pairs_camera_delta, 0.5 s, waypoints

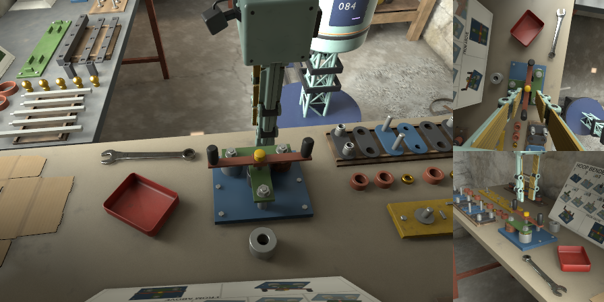R 65 -48 534, 4 63 77, -6 -77 63, 40. Camera 562, -5 -65 -76

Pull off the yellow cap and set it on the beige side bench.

position x=+0 y=+45 z=+48 rotation rx=-1.5 ry=-0.1 rz=-0.4
